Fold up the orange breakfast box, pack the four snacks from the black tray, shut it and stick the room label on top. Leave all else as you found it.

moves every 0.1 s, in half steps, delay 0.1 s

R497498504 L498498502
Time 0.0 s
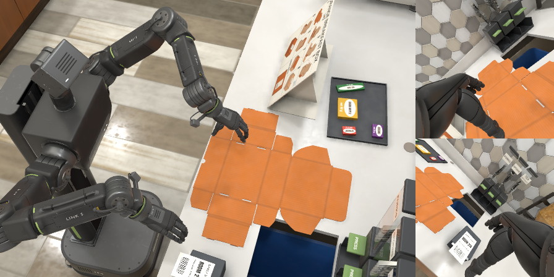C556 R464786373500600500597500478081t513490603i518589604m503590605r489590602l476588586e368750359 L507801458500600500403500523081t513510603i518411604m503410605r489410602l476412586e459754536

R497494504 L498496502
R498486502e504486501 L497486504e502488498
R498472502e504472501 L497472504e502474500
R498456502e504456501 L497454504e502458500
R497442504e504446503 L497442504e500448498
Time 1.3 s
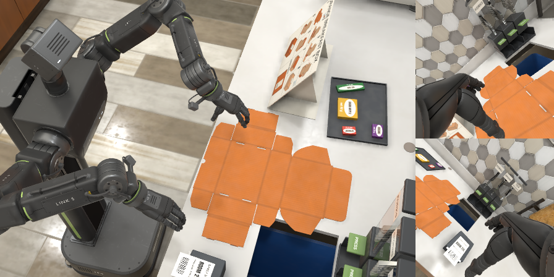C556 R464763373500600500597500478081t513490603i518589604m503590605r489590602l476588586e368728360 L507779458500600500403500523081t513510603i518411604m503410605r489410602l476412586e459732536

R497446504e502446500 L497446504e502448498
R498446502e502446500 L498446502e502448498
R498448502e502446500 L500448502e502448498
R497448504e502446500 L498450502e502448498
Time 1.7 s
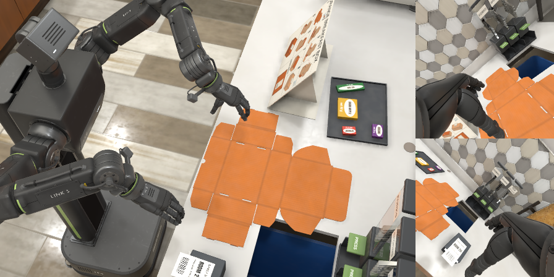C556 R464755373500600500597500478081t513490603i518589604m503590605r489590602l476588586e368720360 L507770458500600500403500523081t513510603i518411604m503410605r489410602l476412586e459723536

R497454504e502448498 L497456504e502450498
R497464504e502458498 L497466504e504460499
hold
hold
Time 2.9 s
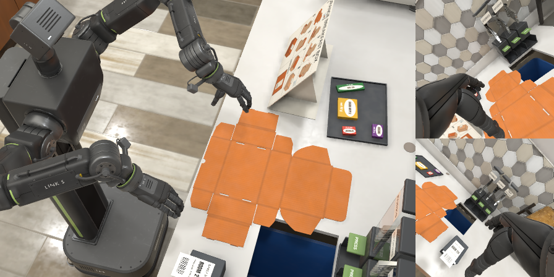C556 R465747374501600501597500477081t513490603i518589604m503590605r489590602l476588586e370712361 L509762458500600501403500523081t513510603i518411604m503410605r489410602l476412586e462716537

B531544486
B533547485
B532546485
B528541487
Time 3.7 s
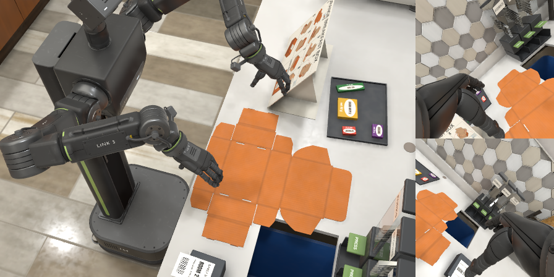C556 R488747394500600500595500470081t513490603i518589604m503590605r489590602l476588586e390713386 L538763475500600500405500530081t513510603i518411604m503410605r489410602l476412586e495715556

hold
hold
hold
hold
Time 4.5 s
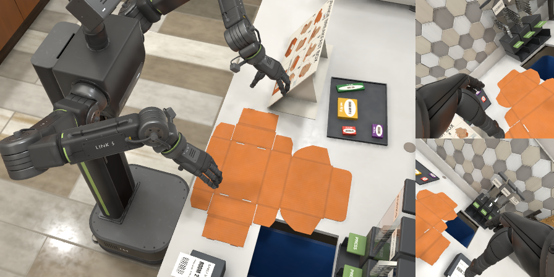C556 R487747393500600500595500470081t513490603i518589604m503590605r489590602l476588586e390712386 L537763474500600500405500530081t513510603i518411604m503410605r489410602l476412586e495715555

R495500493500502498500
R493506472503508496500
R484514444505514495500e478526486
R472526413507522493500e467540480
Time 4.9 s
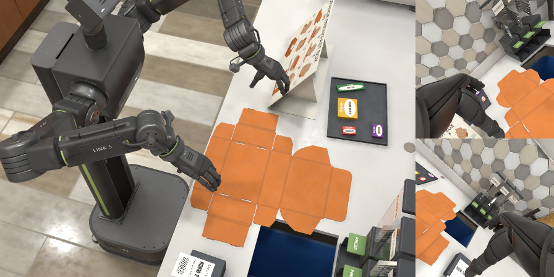C556 R486748389502600501594499467081t513490603i518589604m503590605r489590602l476588586e389715385 L537763474500600500405500530081t513510603i518411604m503410605r489410602l476412586e495716555

R460544389510528492500e458558474
R453568371514532490500e453580467
R453598369516534491500e458602464
R459630380519532495500
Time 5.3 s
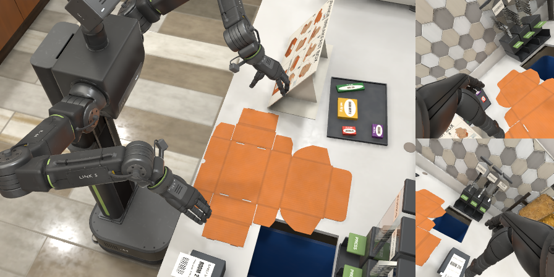C556 R480758369508599509587497451081t513490603i518589604m503590605r489590602l476588586e381727380 L537763474500600500405500530081t513510603i518411604m503410605r489410602l476412586e495715555

R473662403521526498500e489634463
R495690438522518502500e506644467
R522706480521508506500
R552712526517496509500e563650477
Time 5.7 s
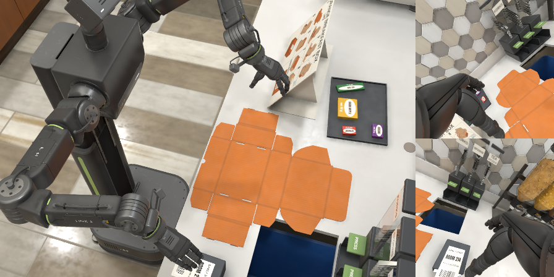C556 R478787356510597521581504441081t513490603i518589604m503590605r489590602l476588586e380749374 L537763474500600500405500530081t513510603i518411604m503410605r489410602l476412586e495716556

R579704568512484512500e592642487
R600684604504474513500e613622497
R614656631496464511500e627596506
R615628646488460510500e634572515
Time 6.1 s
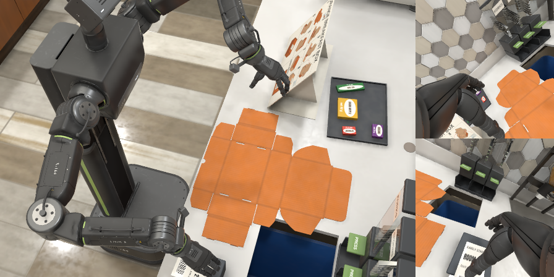C556 R492819369500596527586513452081t513490603i518589604m503590605r489590602l476588586e396770373 L537763474500600500405500530081t513510603i518411604m503410605r489410602l476412586e495715556

R609598647480456506500e632548521
R596572636475456505500e625528526
R581550619473460503500e613512527
R565534598475464501500e597502526
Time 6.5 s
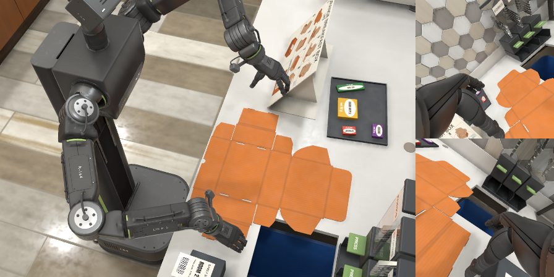C556 R509833391491599514595513472081t513490603i518589604m503590605r489590602l476588586e417777376 L537763474500600500405500530081t513510603i518411604m503410605r489410602l476412586e495715556

R549522576478472500500e573494522
R533512553484480499500e554496518
R519504530490488498500e534498513
Re517502507
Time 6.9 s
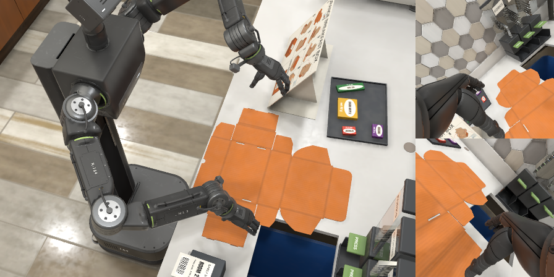C556 R516837401489599503598511484081t513490603i518589604m503590605r489590602l476588586e426776379 L537763474500600500405500530081t513510603i518411604m503410605r489410602l476412586e495715556

R501500506
hold
hold
hold
hold
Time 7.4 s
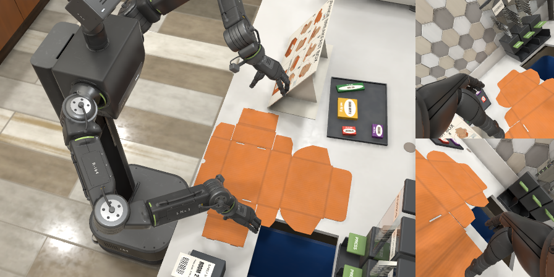C556 R516837401490599502598510485081t513490603i518589604m503590605r489590602l476588586e427776380 L537763474500600500405500530081t513510603i518411604m503410605r489410602l476412586e495715556

hold
R497496504
hold
R497496504
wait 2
R497498504 L504540523500502502500
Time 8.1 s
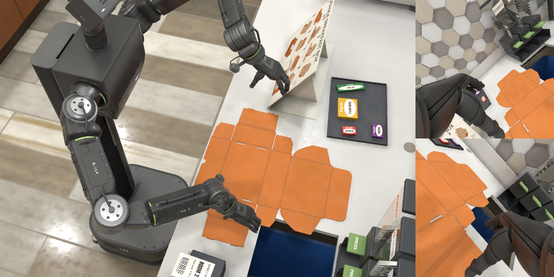C556 R516836401490599502598510485081t513490603i518589604m503590605r489590602l476588586e427776380 L537763474500600500405500530081t513510603i518411604m503410605r489410602l476412586e495715556

R497498504498498500500 L510580543502504502500
L515612560501506504500
L518622566501506504500e519554548
L518624566501506504500e518556546
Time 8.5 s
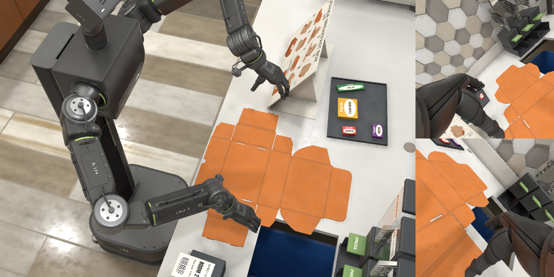C556 R516836401490599501598510486081t513490603i518589604m503590605r489590602l476588586e427776380 L539776480498600501405498532081t513510603i518411604m503410605r489410602l476412586e497720560

L516626564501506504500e517560542
L514626564503506505500e515562539
L514626564503506505500e514564535
L516626564501506506500e510562532
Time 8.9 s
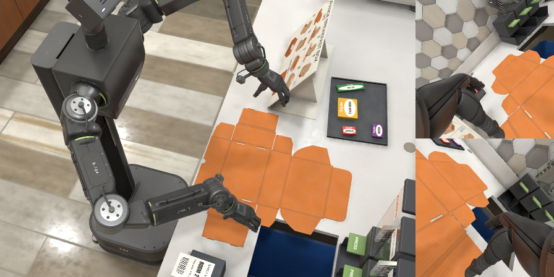C556 R516836401490599501598510486081t513490603i518589604m503590605r489590602l476588586e427776380 L542799492496600502407495536081t513510603i518411604m503410605r489410602l476412586e500732569

L516626566501506506500
L516624566501506504500e508578532
L516624564501506504500e506586532
L516624564501506504500e503582527
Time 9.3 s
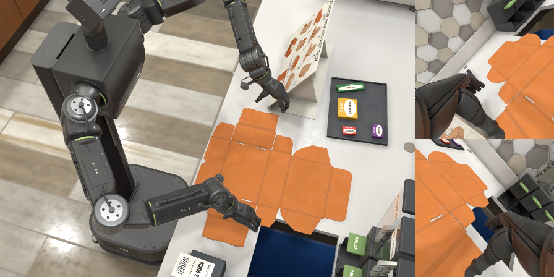C556 R516836402490599501598510486081t513490603i518589604m503590605r489590602l476588586e427776380 L546820502492600503408492539081t513510603i518411604m503410605r489410602l476412586e501744575

L515620562501506504500e501568518
L510584545e500548510
L503544525e502528500
hold
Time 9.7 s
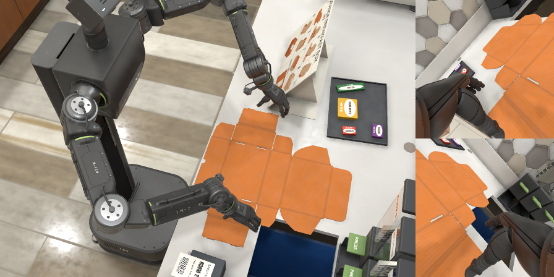C556 R516836402490599501598510486081t513490603i518589604m503590605r489590602l476588586e427776380 L548836510490599504410489541081t513510603i518411604m503410605r489410602l476412586e501753578

hold
hold
hold
hold
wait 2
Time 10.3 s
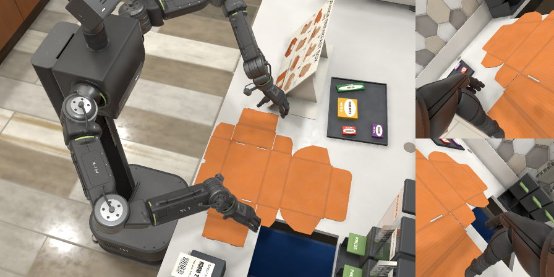C556 R516836402490599501598510486081t513490603i518589604m503590605r489590602l476588586e427776380 L548836511490599504410489541081t513510603i518411604m503410605r489410602l476412586e501753578

hold
R496526501 L495524503
R498554502 L495552503
R498576502 L495576503
R498578502 L497580504
R498556502 L495558503
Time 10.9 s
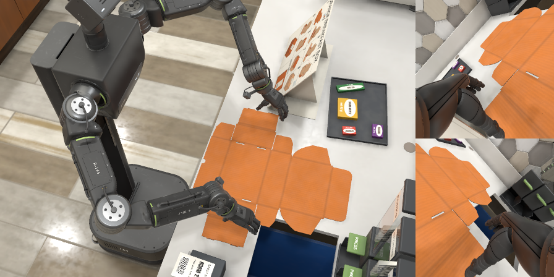C556 R516845402490599501598511486081t513490603i518589604m503590605r489590602l476588586e428780381 L548845511490599504410489541081t513510603i518411604m503410605r489410602l476412586e502759576

R498530502 L495530503
hold
hold
hold
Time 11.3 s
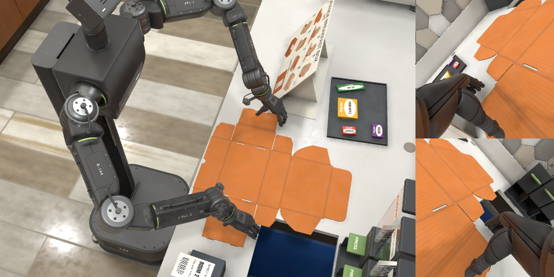C556 R516851402490599501598510486081t513490603i518589604m503590605r489590602l476588586e428782382 L547850511490599504410490541081t513510603i518411604m503410605r489410602l476412586e502762576

hold
hold
R498500502
R498502502 L498504502
R498508502 L498508502e504500489
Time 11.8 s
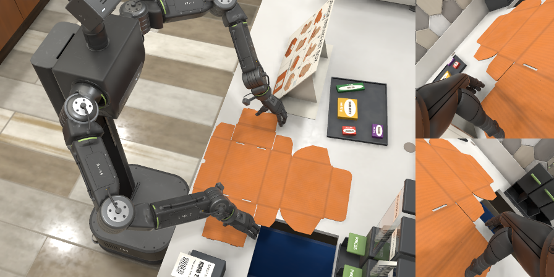C556 R516851402490599501598510486081t513490603i518589604m503590605r489590602l476588586e428782382 L547850511490599504410490541081t513510603i518411604m503410605r489410602l476412586e502762576

R498510502 L500510500
R498512502 L500510500
R498514502 L500512500
R498514502 L500512500
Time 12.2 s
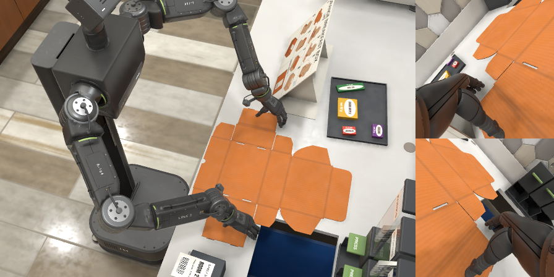C556 R516853402490599501598510486081t513490603i518589604m503590605r489590602l476588586e428783383 L548852511490599504410489541081t513510603i518411604m503410605r489410602l476412586e503762575

R498514502 L500512500
R498512502 L498510500
R498498502 L498498502
hold
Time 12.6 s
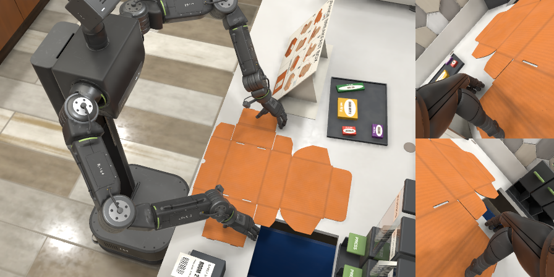C556 R516854402490600501599510486081t513490603i518589604m503590605r489590602l476588586e428784383 L548854511491599504409490541081t513510603i518411604m503410605r489410602l476412586e503764574

hold
hold
hold
hold
L496498501
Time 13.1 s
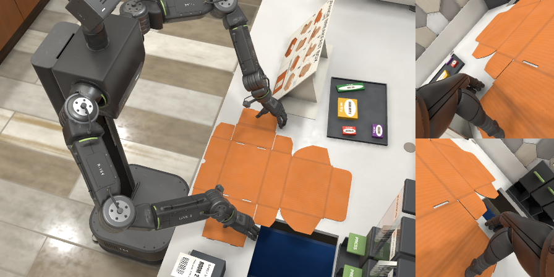C556 R516854402490599501598510486081t513490603i518589604m503590605r489590602l476588586e428784383 L548854511490599504410490541081t513510603i518411604m503410605r489410602l476412586e503763574

R492498500 L491500502
R486498501 L485502503500498498500
R479498504 L479502504
R474496507 L474500507
R474496509 L474500507
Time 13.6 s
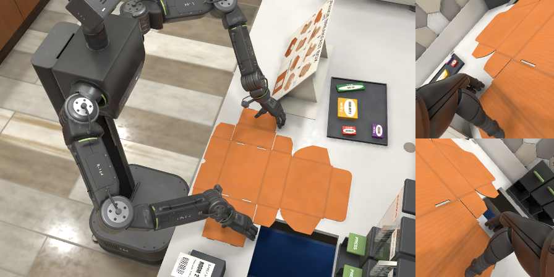C556 R514854402490599501598510486081t513490603i518589604m503590605r489590602l476588586e426784382 L546854511491600504409490540081t513510603i518411604m503410605r489410602l476412586e502764576

R474498509502502502500 L476500510
R471500515 L475500514500502502500
R466500518 L472500517
R455500524500502500500 L468500520500504500500
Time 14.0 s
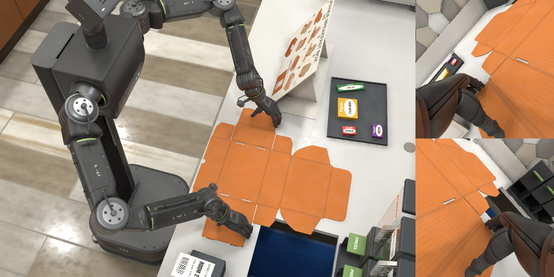C556 R509854404489599502598511485081t513490603i518589604m503591605r489590602l476588586e423783381 L542854513491600504409490541081t513510603i518411604m503409605r489410602l476412586e501764579

R448498529500504500500 L461500525500504500500
R441498534 L456500528500504500500
R438500535500504500500m500498501 L454500530502504502500m500502500e483496534
R436500537500504500500m500497501 L453500532502504502500e484496530
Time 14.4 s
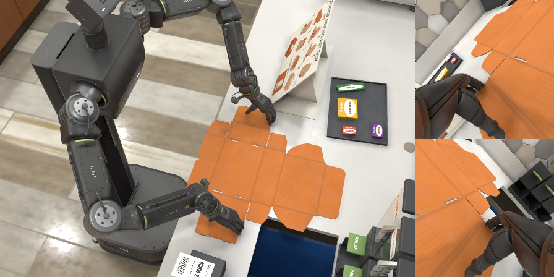C556 R501854408490599502598510483081t513490603i518589604m503591605r489590602l476588586e417783379 L536854517492600504410491543081t513510603i518411604m503409605r489410602l476412586e498764585

R436500537500504502500 L452500530502504502500m500503501e479502537
R436500535502504502500m501497500 L454500530500504500500e475512538
R441500534502504502500m501497500 L456502528500504500500m500503501e472512541
R447500531 L460502527m500503501
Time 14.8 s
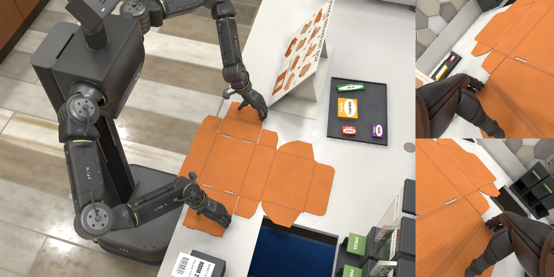C556 R491854414490599502598510481081t513490603i518589604m503590605r489590602l476588586e412783378 L529854522492600505411490545081t513510603i518411604m503410605r489410602l476412586e494765592

R454500526500504500500 L465502522500504502500
R466500520 L472502517
R475500514 L479502512
hold
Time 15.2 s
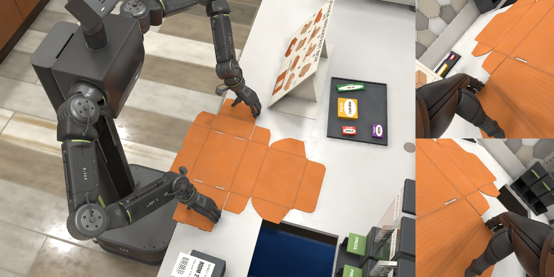C556 R484854418490599502597510479081t513490603i518589604m504589605r489590602l476588586e409784377 L523854525492600505412491547081t513510603i518411604m503410605r489410602l476412586e491766596

Lm500503501
R502494500 L504496501
R511488498m499499501 L511490498m500504501
R511472496 L511474496
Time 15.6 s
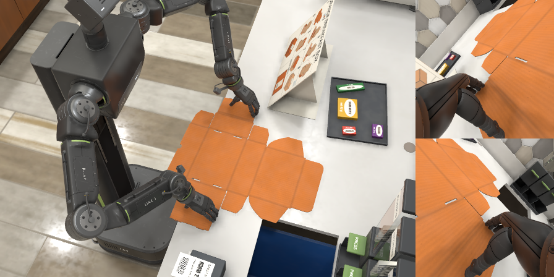C556 R483854419490599502597510479081t513490603i518589604m504589605r489590602l476588586e409783377 L523854526492600505412490547081t513510603i518411604m503410605r489410602l476412586e490766596

R507462497m500501500 L507462497m500501500
R500466500 L500466498m500498499
R498480500 L498480500
hold
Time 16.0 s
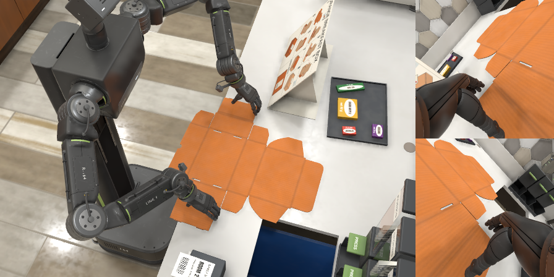C556 R485848418490599502597510479081t513490603i518589604m504589606r489590602l476588586e409781377 L524849525491599505412490547081t513510603i518411604m503412606r489410602l476412586e490763597

Lm500499500
hold
hold
hold
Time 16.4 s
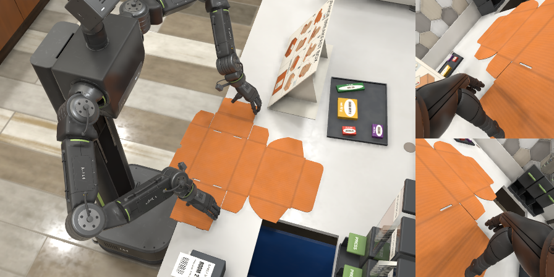C556 R485848418490599502597511479081t513490603i518589604m504589605r489590602l476588586e409781377 L524848525491599505412490547081t513511603i518411604m503410605r489410602l476412586e490763597

hold
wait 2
R503514494 L503514496
R506528489 L506528491
R502534490 L501534492
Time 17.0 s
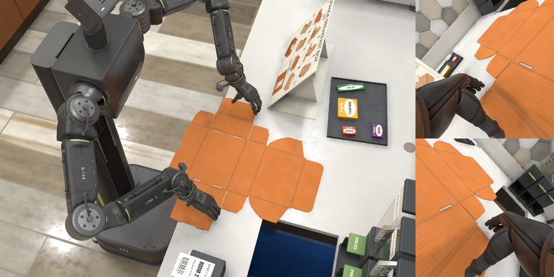C556 R485850417490599502597510479081t513490603i518589604m504589605r489590602l476588586e409782377 L525850525491599505412490547081t513511603i518411604m503410605r489410602l476412586e491764596

R496530497 L494528497
R487518504 L487516504
R480506506500500500500e498496498 L480506506
R476500510 L476502508e497496506
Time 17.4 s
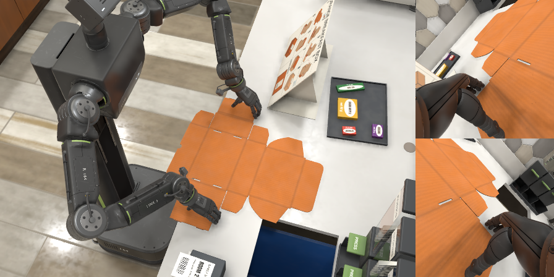C556 R484854417490599502597511479081t513490603i518589604m504589605r489590602l476588586e409783377 L524854524491599505412490547081t513511603i518411604m503410605r489410602l476412586e491767595

R474498507 L474500507e497496506
R477500506 L477500506
R478500506 L480500506
Lm500502500
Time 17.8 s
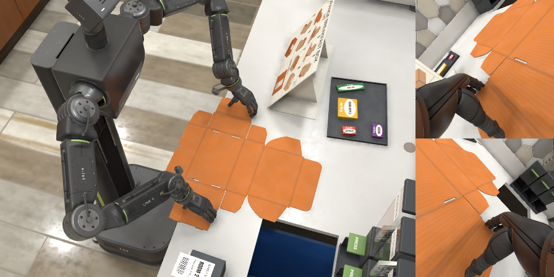C556 R481854418490599502597510479081t513490603i518589604m504591605r489590602l476588586e407782376 L520854525491600505412490547081t513511603i518411604m503409605r489410602l476412586e490766596

R493500503
R504496499 L502496498
R511488496 L511488496
R511474496m499498500 L511474496m500502501
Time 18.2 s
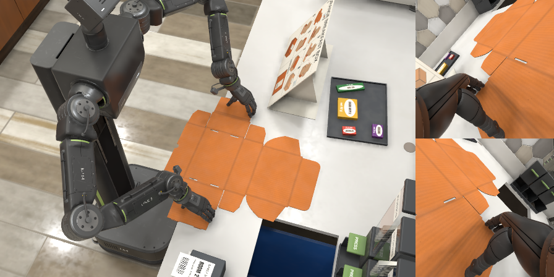C556 R480853418490599502597511479081t513490603i518589604m504590605r489590602l476588586e407782376 L520854526491599505412490547081t513510603i518411604m503410605r489410602l476412586e490766597

R507462497m499500500 L507462497m500500501
R500466500 L500466498
Rm500501500 Lm500499500
hold
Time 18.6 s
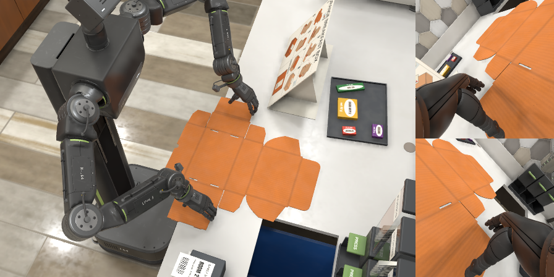C556 R482848418490599502597511479081t513490603i518589604m503589605r489590602l476588586e407780376 L521848525491599505412490547081t513510603i518411604m503410606r489410602l476412586e490763597

hold
hold
hold
Rt515507502i501506498m501503500 L498498502
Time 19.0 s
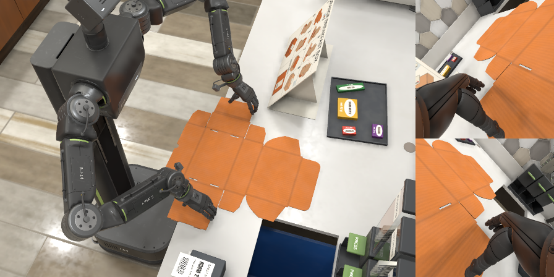C556 R482848418489599502597511479081t513490603i518589604m503590605r489590602l476588586e407780376 L521848525491599505412490547081t513510603i518411604m503410606r489410602l476412586e490763597

Rt540532497i502515492m501513497r499506498l499501499
Rt549558483i504525483m500527490r498518492l497505497
Rt531574466i504525481m500527488r497522488l493510492
Rt497569461m500522487r497522484l492513488
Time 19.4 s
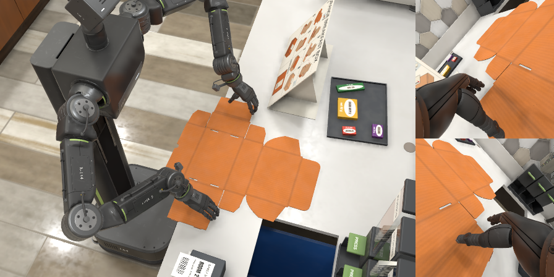C556 R482848418489599502597511479058t566543589i521610592m503615597r488606595l473592583e407780376 L521848525491599505412490547081t513510603i518411604m503410606r489410602l476412586e490763597

Rt482544473i501508492m500513490l493512487
Rt484520488i500504496m500508492r499509492l496507492
Rt492506496i500504495l498504495
R500494498500498500500t496502499m500501498 L494496497
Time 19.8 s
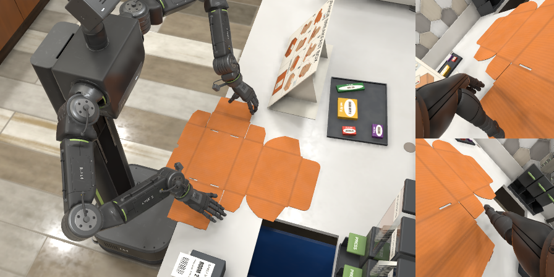C556 R482848418489599502597511479025t549586562i522618584m503629586r486622582l467601575e407780376 L521848525491599505412490547081t513510603i518411604m503410606r489410602l476412586e490763597

R516474491498492498500t497501501r500501499 L484482479496500499500
R532454482497484495500i501500500r500501498 L468468455492500500500
R542460471495472493500t499500500 L450472432486500499500
R545480466491462492500 L435486412482500499500e525522462
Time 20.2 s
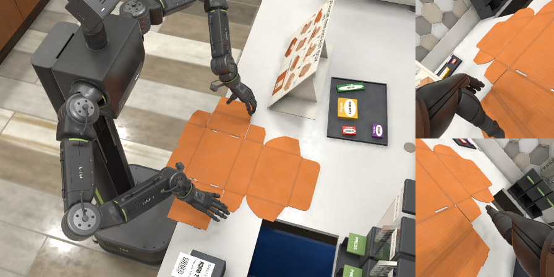C556 R485844416491600501598509484024t547587563i522618585m503628586r486622582l467601574e407779375 L518845521491600502412491547081t513510603i518411604m503410606r489410602l476412586e490763597

R544500461492456490500i500500499r499501499 L429500401480500500500e530538449
R544510461490452490500t501500500 L426506396478500500500e532544439
R544514461490452488500 L426510396478498500500e530552437
R544514461490452488500i500504495r500502498 L424510398476500499500e526556430
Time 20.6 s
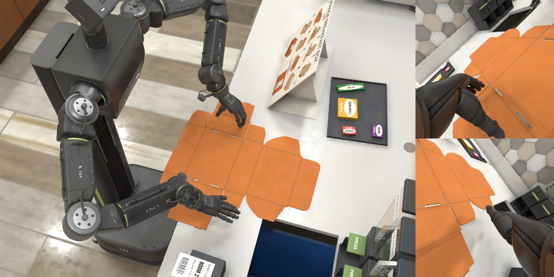C556 R494844409497600493599504513022t547587562i522616587m503628586r485622582l467601574e409776375 L506845502491599490412497547081t513510603i518411604m503410606r489410602l476412586e496770587

R544514461490452488500 L424510398478500500500
R542514461492452488500 L424508398478500500500
R542514461490452488500 L424508396478500500500
R544514461490452488500 L426510398478498500500e504570413
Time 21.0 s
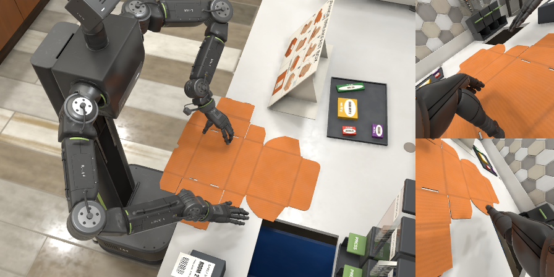C556 R501847402505599489592500539023t547587562i522618585m503628586r485623581l467601574e412775375 L493847484492597478412503547081t513510603i518411604m503410606r489410602l476412586e499781574

R544512461490454488500 L430514405478498500500e498566416
R544512461490454488500 L440522417480498500500e490562425
R544512461490452488500 L457532445486500499500e485550448
R544518463490452488500 L477540473491500496500
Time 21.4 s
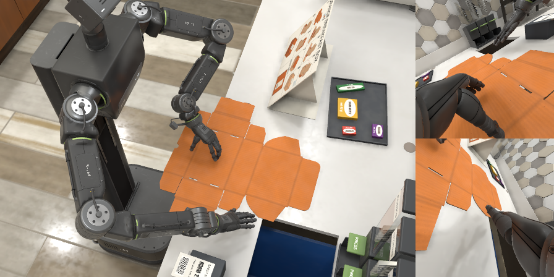C556 R508849396513598486580497560023t547587562i522618585m503628586r485623581l467601574e417776376 L484850471492595468411508546081t513510603i518411604m503410606r489410602l476412586e498789563

R538536469490456490500 L487532493491500484500
R533552476492464490500 L489518502489502471500
R519546485 L489506506485502461500
R509526494497488495500 L486504508484500456500
